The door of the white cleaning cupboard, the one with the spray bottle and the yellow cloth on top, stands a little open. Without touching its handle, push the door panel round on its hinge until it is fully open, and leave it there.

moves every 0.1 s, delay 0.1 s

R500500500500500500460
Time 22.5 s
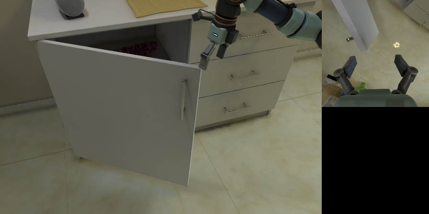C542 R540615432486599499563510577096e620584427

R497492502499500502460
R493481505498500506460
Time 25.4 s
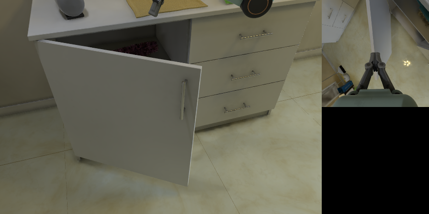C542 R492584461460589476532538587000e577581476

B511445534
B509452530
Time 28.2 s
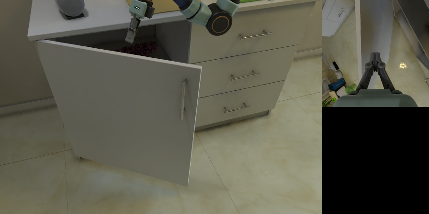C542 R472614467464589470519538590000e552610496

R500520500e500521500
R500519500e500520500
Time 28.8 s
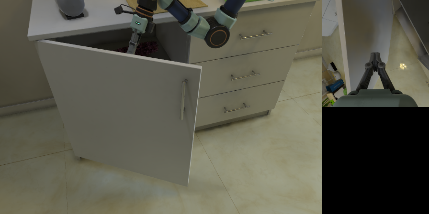C542 R472626467464589470519538590000e552622496

R500508500e497512499
R500503500
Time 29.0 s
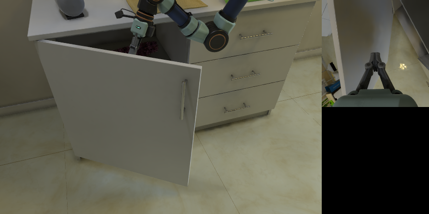C542 R472630467464589470519538590000e551627495

hold
hold
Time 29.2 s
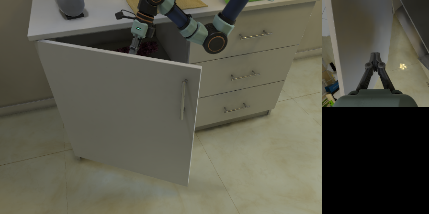C542 R472630467464588470519538590000e551627495

hold
hold
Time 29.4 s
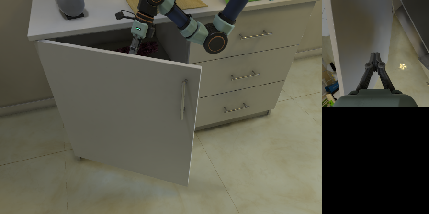C542 R472630467464589470519538590000e551627495

R490500498500500501500
R480499495499501503500
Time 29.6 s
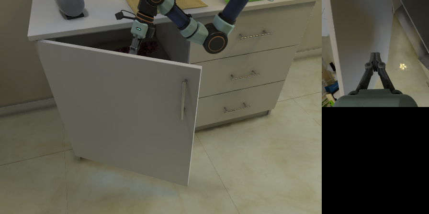C542 R470630467464588470519538590000e551626495

R471497493499501503500
R467497492499501504500
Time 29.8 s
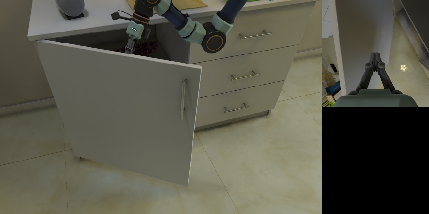C542 R466630466462587470519539590000e549626495

R466497492499502505500
R469497493499502505500
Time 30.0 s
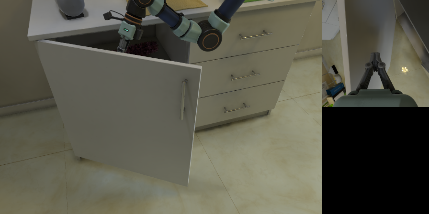C542 R459630464460586470519540590000e545623494

R471497493499502505500
R471497493499502505500
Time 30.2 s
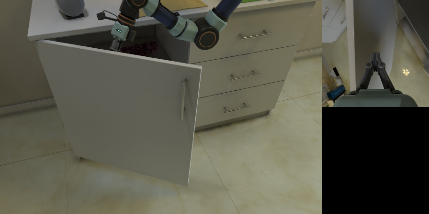C542 R450629462456585470519542589000e540620492

R470497493498502506500
R467496491498502507500
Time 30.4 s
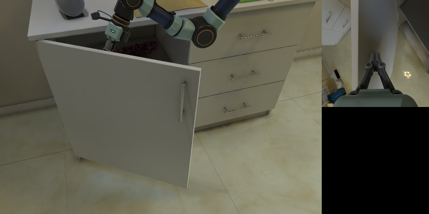C542 R446629461454583469519543588000e539619492

R465496491499502507500
R465497492499502506500
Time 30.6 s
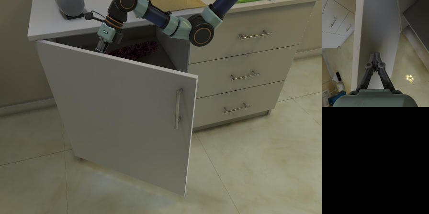C542 R439628459449580469518545588000e536616491

R466497492498502506500
R467496492498502507500
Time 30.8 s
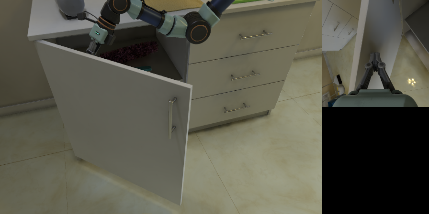C542 R431628457446578469517547587000e532613490

R470496492499503507500
R473497493499503507500
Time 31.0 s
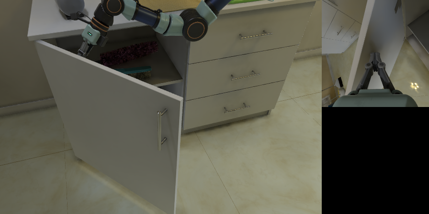C542 R424627455442575469516548586000e529610489

R476497494498502507500
R477498495498502507500
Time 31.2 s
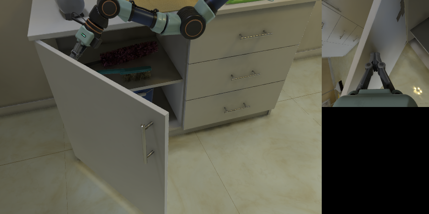C542 R417626453437571469515551585000e526606488

R479498495499502507500
R481498495499502507500
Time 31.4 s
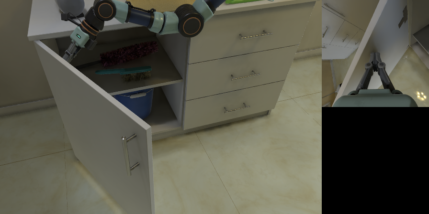C542 R412626452433567469514552584000e524604487

R482498496498503507500
R483498497498503507500
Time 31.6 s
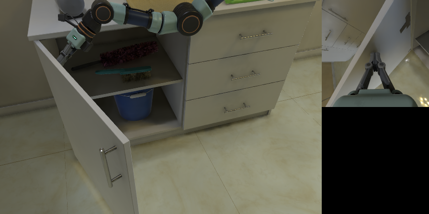C542 R408626451429564470513554583000e523602486

R485499497499502507500
R486499497499502506500
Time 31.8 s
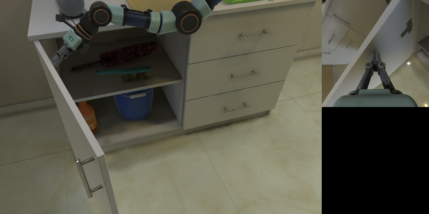C542 R405625450426560470511555582000e522601486

R487499497498502506500
R488499497498502507500
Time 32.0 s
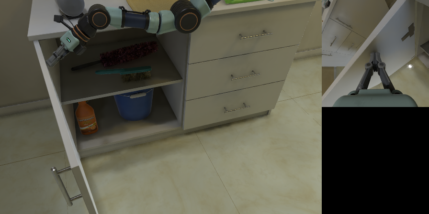C542 R402625450423556470510557581000e521599485

R489499497499502506500
R490499497499502506500
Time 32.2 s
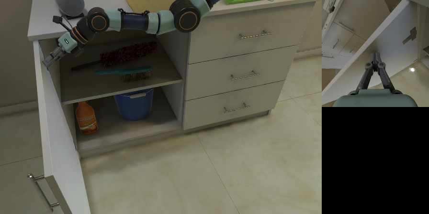C542 R400625449420553471509558581000e521599485

R490499498498502506500
R491500498498502505500
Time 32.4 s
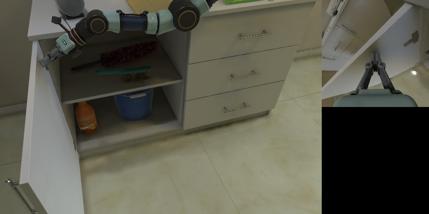C542 R397625448417548472507560580000e519597484

R491499498499502505500
R491499498499502505500
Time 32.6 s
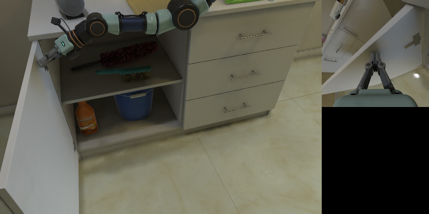C542 R395625448415546472507561579000e519596484

R492499498499502505500
R492499499499502504500
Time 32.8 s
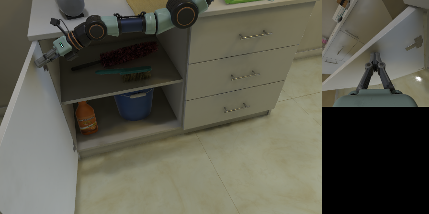C542 R393625447413541473505562579000e517593483

R493499499499501504500
R493499498499501504500
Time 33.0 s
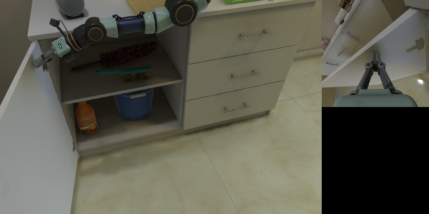C542 R392624447411538474504563578000e516590482

R493500498499501503500
R494500498499501503500
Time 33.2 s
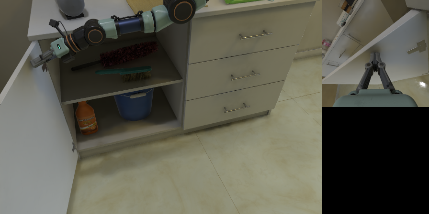C542 R390624447410536474503563577000e514586482

hold
hold
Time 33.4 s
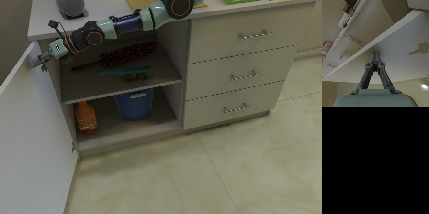C542 R389624446410534474502564577000e513584481

hold
hold
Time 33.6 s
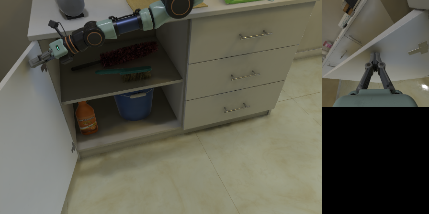C542 R389624446410534474502564577000e513584481

R504499500501500498500
R511499501501500496540
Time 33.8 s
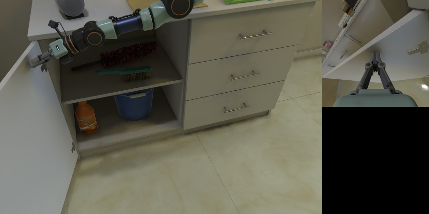C542 R389624446410535475503564577000e513584481

R523500502502499494540
R532498502503499491540
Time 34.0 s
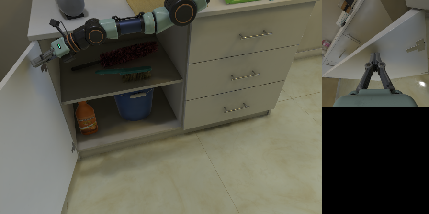C542 R393624447411538475505562578001e516591482

R541497502504498488540
R547497502504498486540
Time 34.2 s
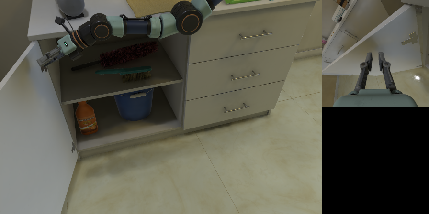C542 R404623448416548475510559580031e525604484

R549498502505498485540
R547497502505498485540
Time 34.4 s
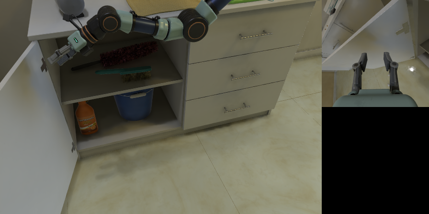C542 R415622448422558476515555582059e530610484

R541497502504498487537
R531499501503498490500
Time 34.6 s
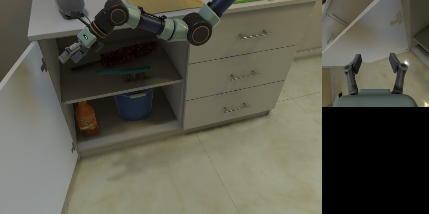C542 R424621449428565477519550584087e533613484

R516500500502499494500
hold
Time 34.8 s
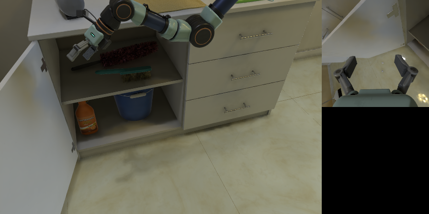C542 R428621449431569477520549585096e534613484

hold
hold
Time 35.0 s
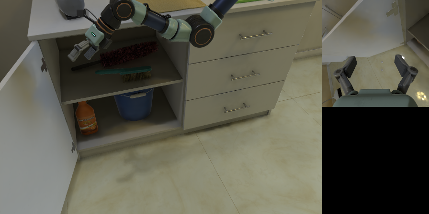C542 R428621449432569477521548585096e534613484

hold
hold
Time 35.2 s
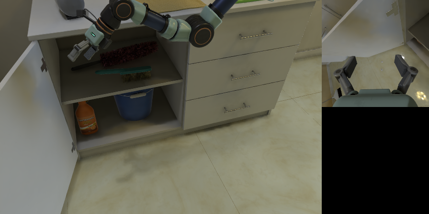C542 R428621449432570477521548585096e534613484

hold
hold
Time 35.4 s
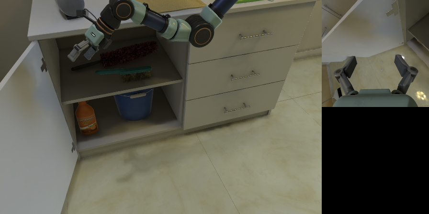C542 R428621449432570477521548585096e534613484

hold
hold
